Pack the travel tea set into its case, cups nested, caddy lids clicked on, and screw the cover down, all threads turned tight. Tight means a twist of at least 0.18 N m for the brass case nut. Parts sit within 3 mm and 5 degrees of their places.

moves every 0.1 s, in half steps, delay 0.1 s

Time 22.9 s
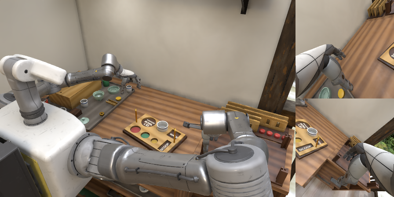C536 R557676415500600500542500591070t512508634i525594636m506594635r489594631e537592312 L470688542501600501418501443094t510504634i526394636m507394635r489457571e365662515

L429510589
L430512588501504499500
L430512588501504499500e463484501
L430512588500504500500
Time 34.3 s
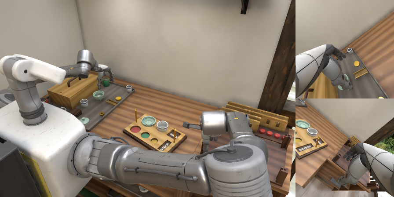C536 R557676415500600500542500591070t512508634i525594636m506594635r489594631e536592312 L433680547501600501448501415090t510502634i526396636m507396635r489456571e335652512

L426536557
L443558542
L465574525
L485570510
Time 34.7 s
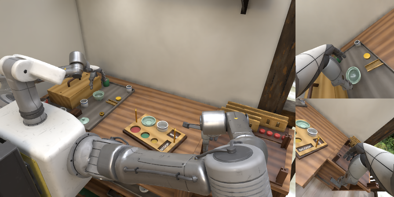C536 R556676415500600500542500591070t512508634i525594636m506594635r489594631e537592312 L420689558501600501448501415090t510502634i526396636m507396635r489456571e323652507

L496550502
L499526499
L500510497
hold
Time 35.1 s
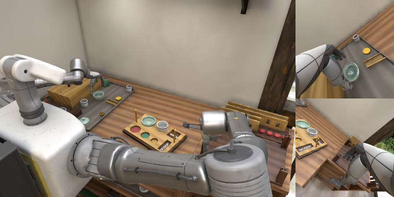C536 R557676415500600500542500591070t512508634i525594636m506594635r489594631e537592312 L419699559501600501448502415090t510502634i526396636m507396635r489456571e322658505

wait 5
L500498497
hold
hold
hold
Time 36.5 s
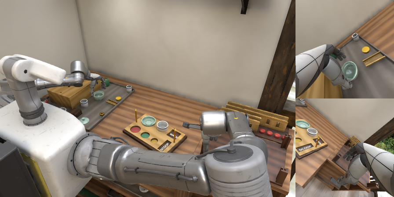C536 R557676415500600500542500591070t512508634i525594636m506594635r489594631e537592312 L419702559501600501448501415086t510499634i525397636m507398635r489456571e322660504

L499522499t500501500i500499500m500501500r500499500
L499512499t500502500i500500499
Li500499500m500498500r500500501
hold
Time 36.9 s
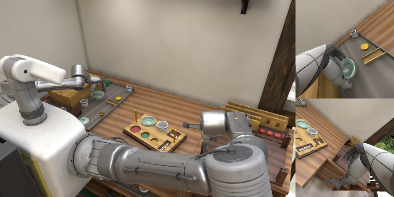C536 R557676415500600500542500591070t512508634i525594636m506594635r489594631e536592312 L419707559501600501448502415084t511498634i525398636m507399635r489456571e322662504

hold
Lt500498500i500505500m500504500
Lt501497500i500504500m500505500
Li500504500m500505500
Lt501497500i500504500m500505500
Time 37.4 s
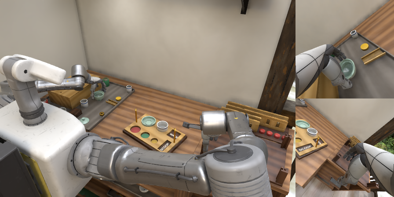C536 R557676415500600500542500591070t512508634i525594636m506594635r489594631e536592312 L419707559501600501448502415080t511498634i525402636m507401635r489456571e322662504

Lt501497500i500504500m500505500
Lt501497500i500504500m500505500
Lt501497500i500504500m500505500
Lt501497500i500504500m500505500
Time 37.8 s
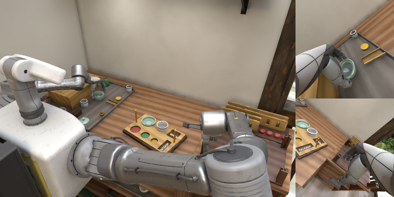C536 R557676415500600500542500591070t512508634i525594636m506594635r489594631e536592312 L419707559501600501448502415071t511494634i525406636m507407635r489456571e322662504

Lt501496500i500504500m500505500
Lt500501500i500505500m501500500
Li500505500m500499500
Lt500499500i500500499m500501500
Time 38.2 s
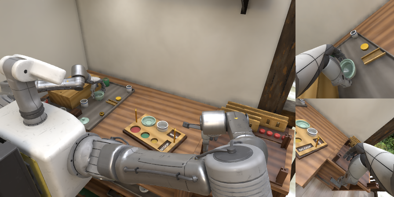C536 R557676415500600500542500591070t512508634i525594636m506594635r489594631e536592312 L419707559501600501448502415066t511493634i525411636m507411636r489456571e322662504

Lt501490500i500501500m500505499r500500499
Lt501483500i500504500m500508499r500500497
Lt501481499i499508500m500509498
Lt501483498i499509499r500500497
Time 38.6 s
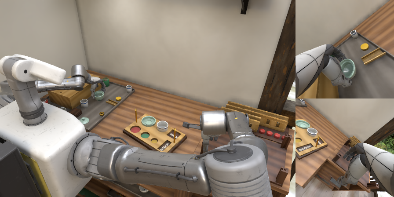C536 R557676415500600500542500591070t512508634i525594636m506594635r489594631e536592312 L419707559501600501448502415064t512491634i526411635m507411635r489456570e322662504

L499490499t501483498i499510499m500511498r500500497
L499478499t501483498r500500497
L508464491500498500500t501482499r500500497
L524454478500496500500t501482499m500509499r500499497
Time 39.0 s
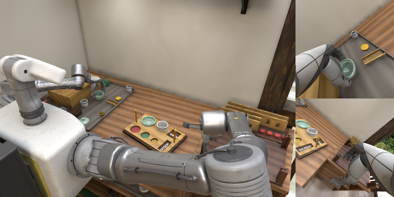C536 R557676415500600500542500591070t512508634i525594636m506594635r489594631e536592312 L419706559501600501448502415063t512491634i526412635m507412635r489456566e322661504

L546448461500496500500t501482499r500499497
L564450445500494500500t501482499r500499497
L575452436500492500500t501482499
L579454434500490500500t501482499r500499498e581498531
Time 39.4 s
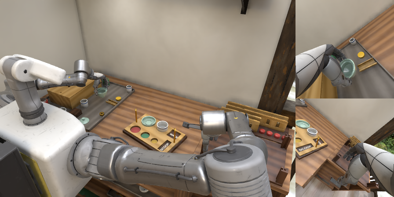C536 R557676415500600500542500591070t512508634i525594636m506594635r489594631e536592312 L427696552501600502451502413062t512491634i526412635m507412636r489455562e328660508

L580454433500492500500t501482499
L579454434500492500500t501482499r500498499
L579454434500492500500t501482499m499509498
L579454434499492501500t501482499
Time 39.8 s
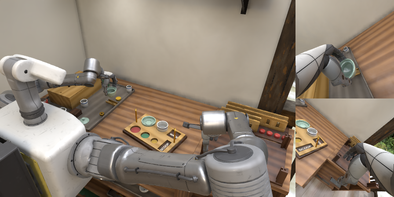C536 R557676415500600500542500591070t512508634i525594636m506594635r489594631e536592312 L444687538501600502457502410062t512491634i526412635m507412636r489454560e346660513

L578452433499492501500t501482499e608478514
L578452433500492500500t501482499m500509498e602446515
L578454433500492500500t501482498i499508499e591414515
L576454435500492500500t501482498e588398509
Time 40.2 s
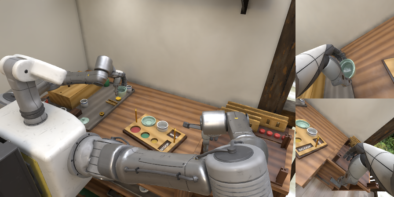C536 R557676415500600500542500591070t512508634i525594636m506594635r489594631e536592312 L461678524500600502463502407062t512491634i526412635m506412635r489453560e368654517

L578458436499492499500t501482498e592394499
Re504506501 L579464434499492499500t501482499e593392489
L580478433499492499500t501482499e593396478
L579494432500492500500t501482499e598414467
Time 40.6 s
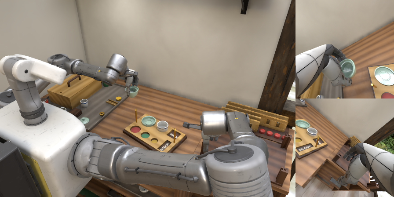C536 R557676415500600500542500591070t512508634i525594636m506594635r489594631e536592312 L479670510500600502469502405062t512491634i526412635m507412635r489453560e387632517

L572520439500492500500t501481499e590466467
L561550448500492497500t501481499e579514470
L544576462t501482499e557546477
L526592475499498499500t500482499e538560486
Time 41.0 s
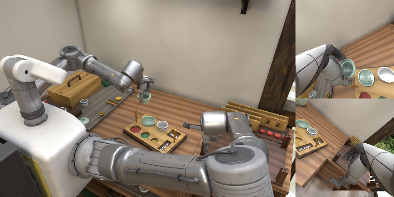C536 R557676414500600500542500591070t512508634i525594636m506594635r489594631e536592312 L494674498500600502475502403062t512491634i526412635m507412635r489453560e406623510

L512592487t500482499e525560491
L503584494t500482499e511554494
L497570497501500499500t500482499e507546496
L497546497t500482499e503528497
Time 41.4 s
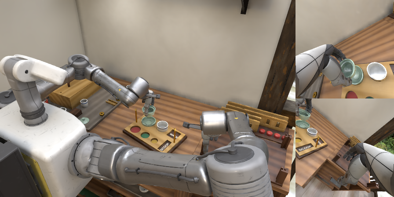C536 R557676415500600500542500591070t512508634i525594636m506594635r489594631e536592312 L499693494500600501476501403062t512491634i526412635m507412635r489453560e412635507

L496526499t500482499e503522497
L497506500t500482499e501508499
L497500500t500482499
Lt500482499
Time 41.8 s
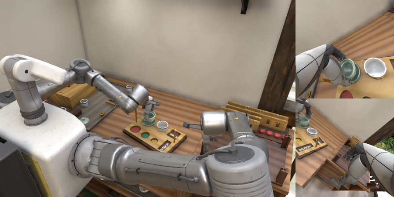C536 R557676415500600500542500591070t512508634i525594636m506594635r489594631e536592312 L499700494500600502476502403062t512491634i526412635m507412635r489453560e412639507

Lt500482499
Lt500482499
Lt500482499
L496496499t500482499
Lt500482499
Lt500482499
L497498500t500482499
Lt500482499
Lt500482499
L497498500t500482499
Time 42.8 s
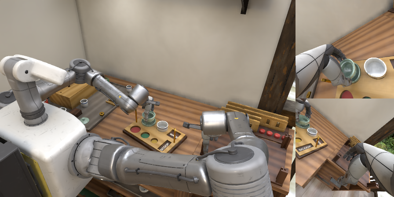C536 R557676415500600500542500591070t512508634i525594636m506594635r489594631e536592312 L498700494500600502476502403062t512491634i526412635m507412635r489453560e412639507

L496500502t500482499
L496502502t500482499
L496504502t500482499i499508500
L496506502t500482499
L497508500t500482498
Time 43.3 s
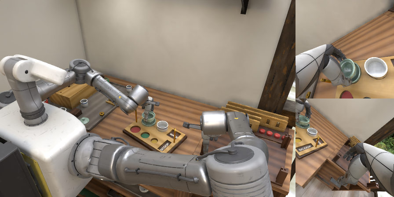C536 R557676415500600500542500591070t512508634i525594636m506594635r489594631e536592312 L498701495500600502476502403062t512491634i525412635m507412635r489453560e411639507

L497510500t499482498
L497508500t499482498
L497504500t499482499
Lt499482499
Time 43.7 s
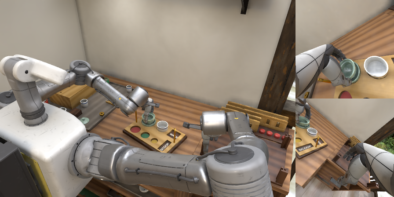C536 R557676415500600500542500591070t512508634i525594636m506594635r489594631e536592312 L498703495500600502476502403062t512491634i525412636m507412635r489453560e411641507

Lt499482499
Lt499482498
Lt499486500i499506500m500507499
Lt500495500i500502500m500502500
Lt500501500i500499500m500499500
hold
Li500499500m500499500
Lt500501500i500499500
L497496497500502500500t500503500i500497500m500497500
L497484497t499506500i500492500m500492500r500501503
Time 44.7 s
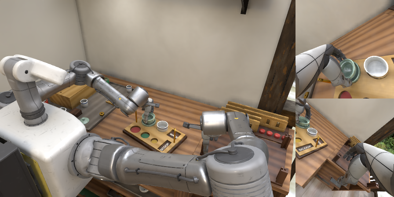C536 R557676415500600500542500591070t512508634i525594636m506594635r489594631e536593312 L498703495500600502476502403067t511493634i525410636m507410636r489453560e411641507

L497468500t499506500i500491500m500491500r500503506
L496444502t500503500r500503507
L492424506t500499500r500502507e492454506
Re506506503 L478412517500504500500r500501505e476442513
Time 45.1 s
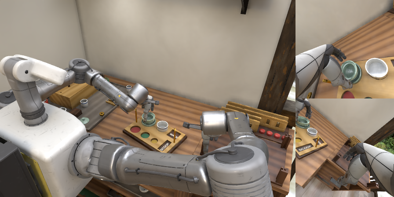C536 R557676415500600500542500591070t512508634i525594636m506594635r489594631e536592312 L498697495500600502475502403081t510499634i526401636m507401636r489456566e411638508

L458414532501506501500e451442522
L438438551500510503500
L422468564502514504500r500500501
L414494573502516504500
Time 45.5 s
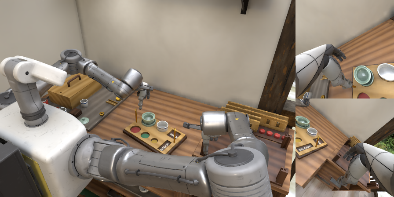C536 R557676415500600500542500591070t512508634i525594636m506594635r489594631e536593312 L491681501500600503471502404080t511497634i526401636m507401636r489457571e401627512

L414510573502514504500e396496525
L414516573502514504500
L415514571502514504500
L413516571502514504500
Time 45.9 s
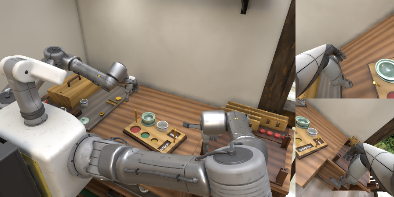C536 R557676415500600500542500591070t512508634i525594636m506594635r489594631e536593312 L473682517497600504460502408080t511497634i526401636m507401636r489457571e378626518

L414514573503514503500e398500500
L414516573503514503500
L414518573503514503500
L420534567503514503500
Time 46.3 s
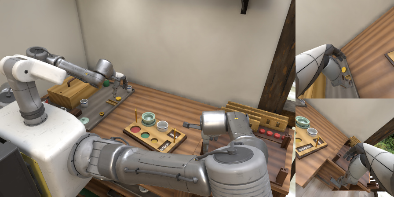C536 R557676415500600500542500591070t512508634i525594636m506594635r489594631e536593312 L455685532495600506451503413080t511497634i526401636m507401636r489457571e356626518

L431550558503512503500
L453570538e466530492
L475578520500504500500
L492566506
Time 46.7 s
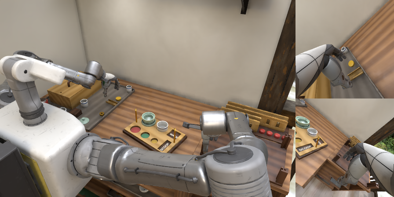C536 R556676415500600500542500591070t512508634i525594636m506594635r489594631e537593312 L441696545493599508444503417080t511497634i526401636m507401636r489457571e342631516

L496544499
L497518497
hold
hold
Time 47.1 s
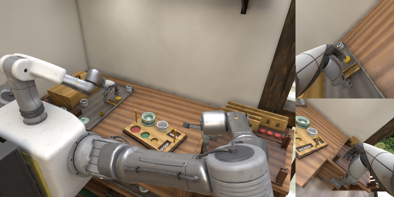C536 R557676415500600500542500591070t512508634i525594636m506594635r489594631e537592312 L440706545493599508443502418080t511497634i526401636m507401636r489457571e341636516

hold
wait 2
L499500499t501496500i500502500m500503500
L499504499t501493500i500506500m500507500
L499506499t502490500i500509500m500510500
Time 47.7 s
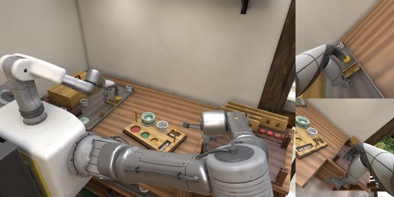C536 R557676415500600500542500591070t512508634i525594636m506594635r489594631e537592312 L440706545494599508443503418077t511495634i525402636m507402636r489457571e341637516

L499506499t502490500i500510500m500511500
L499506499t502489501i500511500m500511500
L497508500t502490501i500511500m500511500
L497508500t501492500i500505500m500505500
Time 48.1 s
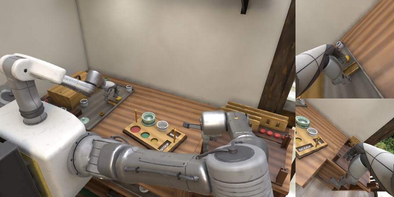C536 R557676415500600500542500591070t512508634i525594636m506594635r489594631e537592312 L441708545493599508443503418051t513483634i525415636m506416636r489457571e342638516

L497506500t500498500i500505500m500505500
L499506499i500501500m500501500
L499506499t500496499i500504499m500504499r500500499
L499508499t500499500i500502500m500501500r500499500
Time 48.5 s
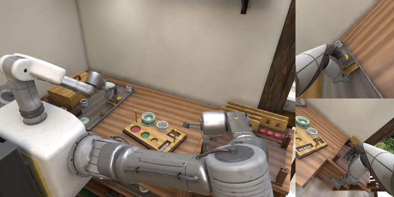C536 R557676415500600500542500591070t512508634i525594636m506594635r489594631e537592312 L441710545493599508443503418041t514479635i525421636m506422636r489457571e342639516

L497508500t500496499i500503499m500502499
L497508500t500500501i500500501m500499500r500500501
L499506499t500499500i500499500
L499506499t500501500i500499500
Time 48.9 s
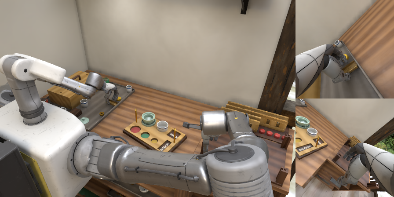C536 R557676415500600500542500591070t512508634i525594636m506594635r489594631e537592312 L441712545493599508443503418036t514476634i525423636m506423635r489456571e342640516

L499506499
L499506499
L499504499
hold
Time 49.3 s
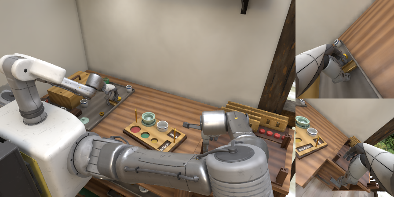C536 R557676415500600500542500591070t512508634i525594636m506594635r489594631e537592312 L441713545493599508443503418038t514476634i525422635m506422635r489457572e342641516

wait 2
Lt501497500i500503500m500503500
Lt501495500i500504500m500504500
Li500504500m500504500
Lt501496500i500504500m500504500
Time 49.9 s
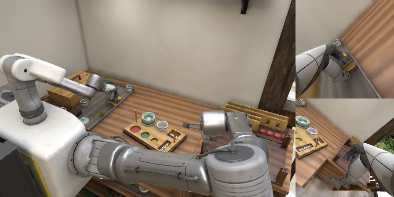C536 R557676415500600500542500591070t512508634i525594636m506594635r489594631e537592312 L441713545493599508443503418031t515473634i525425635m506425635r489457572e342642516

Lt501497500i500504500m500504500
Lt501497500i500504500m500504500
Lt500501500i500505500m500502500
Lt500496499i500501499m500501499r500500499
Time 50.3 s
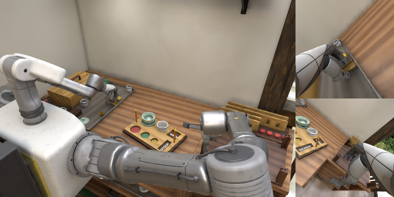C536 R557676415500600500542500591070t512508634i525594636m506594635r489594631e537592312 L441713545494599508443503418026t515471634i526429635m506429635r489457572e342642516

Lt501489498i499503499m500503499r500500497
Lt502484496i499504499m500505498
L497492500t501486496r500500497
L497480500t501487496i499508498m500508497r500500497
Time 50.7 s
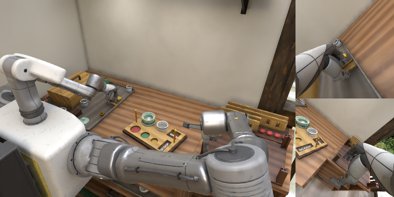C536 R557676415500600500542500591070t512508634i525594636m506594635r489594631e537592312 L441713545493599508443503418024t515469634i525429636m507429635r489456569e342642516

L499458499t501488497r500500497e500470503
L498436496t501488497r500500497
L501414493500502500500t501487497r500500497
L508396486500506500500t501486497m500507498r500499497
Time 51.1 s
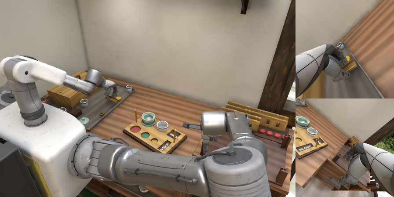C536 R557676415500600500542500591070t512508634i525594636m506594635r489594631e536593312 L441703545494599508443503418023t515469634i525430635m507430635r489456565e341636516

L518398473500514500500t501486496r500499497e504436498
L531406455501522501500t501486496
L544426442500528500500t501486496r500499498
L554452429499534501500t501486496
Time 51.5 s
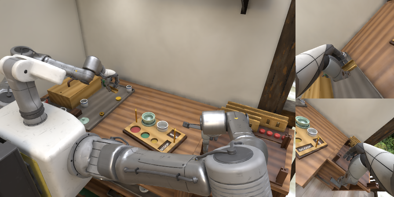C536 R557676415500600500542500591070t512508634i525594636m506594635r489594631e537593312 L446683538495599509433503426023t515469634i525430635m507430635r489455562e342624515

L558472425499538501500t501486496r500499499
L558486422500540500500t501486496r500499499
L556492424499538499500t501486496e543496507
L558492422499538499500t501487496e545494507
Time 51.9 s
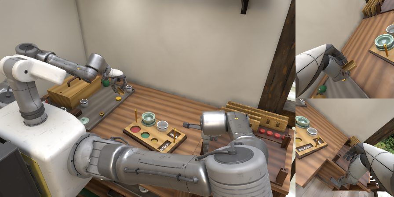C536 R557676415500600500542500591070t512508634i525594636m506594635r489594631e537593312 L458678523497599510416503446023t515469634i525430635m507429635r489454560e349621517

L558492422499538499500t501487496e552496506
L558494422500538500500t501486496e555502506
L558494425500538500500t501486496e557498504
L558492425499540499500t501486496e559496501
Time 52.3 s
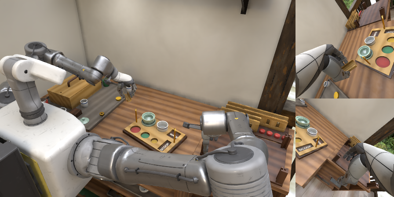C536 R557676415500600500542500591070t512508634i525594636m506594635r489594631e537593312 L471677507499599511404502472023t515469634i525430635m507430635r489454560e360620518

L556494424499540499500t501486496e562494499
L556492424499538499500t501486496
L556494424499538499500t501487496
L556492424499538499500t501487496
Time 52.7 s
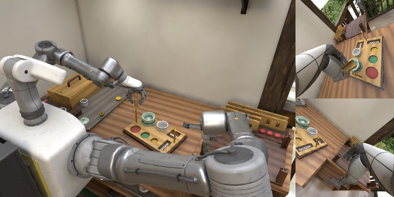C536 R557676415500600500542500591070t512508634i525594636m506594635r489594631e536593312 L484676491502599510400502500023t515469634i525430635m507430635r489454560e373618518

L558494422499538499500t501487497
L558492425500538497500t501487497
L556492424500538497500t501486497
L556492424500538500500t501486496e579486476
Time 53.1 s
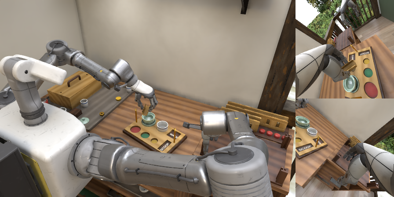C536 R557676415500600500542500591070t512508634i525594636m506594635r489594631e536593312 L497675475505599509404503527023t515469634i525430635m507430635r489454560e388617515

L556498424500538500500t501486496e580486471
L556506424499538499500t501486496
L553526427499536499500t501486496m499507497
L548550435499532499500t501486496
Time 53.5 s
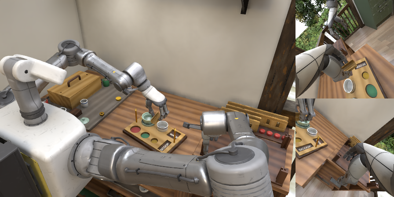C536 R557676415500600500542500591070t512508634i525594636m506594635r489594631e537593312 L509676459507599507415502553023t515469634i525430635m507430635r489454560e404615509

L536576451500526497500t501486496
L522590468501518499500t501486497
L511592483t501486497
L503586491499504499500t501486497e517554491
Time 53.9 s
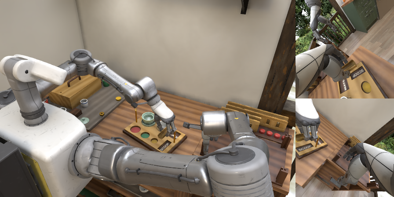C536 R557676415500600500542500591070t512508634i525594636m506594635r489594631e537593312 L517692449508599506425502566023t515469634i525430635m506430635r489454560e417626504

L498568496t501486496e507548496
L497546500t501486496e507534496
L496526499t501486496
L499508499t501486496
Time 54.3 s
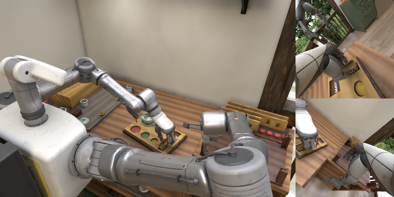C536 R557676415500600500542500591070t512508634i525594636m506594635r489594631e536593312 L517706449508600505426503567023t515469634i525430635m506430635r489454560e419635503

Lt501486496
L497498500t501486496
Lt500486496
R497498500 L494498500t500486496
L493500502t500486496
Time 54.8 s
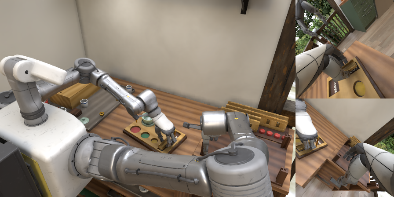C536 R557676415500600500542500591070t512508634i525594636m506594635r489594631e536593312 L517706449509599505426503567023t515469634i525430635m506430635r489454560e419636503

L493502502t500486496
L494504500t500486496
L496504499t500486496
L497504497t500486496m500506498
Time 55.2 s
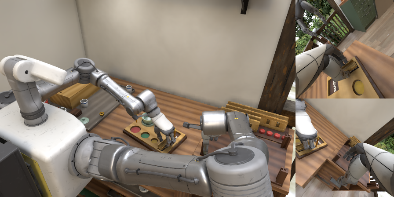C536 R557676415500600500542500591070t512508634i525594636m506594635r489594631e537593312 L517707449509599505426503567023t515469634i525430635m506430635r489454560e418637503

L499506499t500486496i500506498
L497506500t500486496
L497504500t500486496
Lt500486497
